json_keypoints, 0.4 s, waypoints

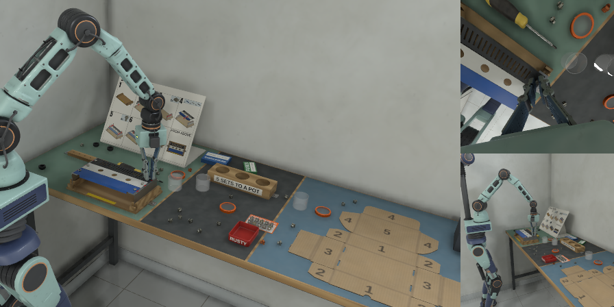R 469 -215 88, 0 1 -100, 77 -64 -1, 9. Base. Camera -824 -1027 962, 83 33 -45, 41 -91 9
{"arm": {"points": [469.0, -215.9, 207.6, 457.5, -205.2, 87.7, 479.9, -223.8, 87.4]}, "base": [0.0, 0.0, 0.000]}

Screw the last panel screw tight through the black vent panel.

{"arm": {"points": [468.7, -215.3, 207.9, 468.6, -204.6, 87.9, 468.8, -224.9, 87.9]}, "base": [0.1, 0.3, 0.000]}
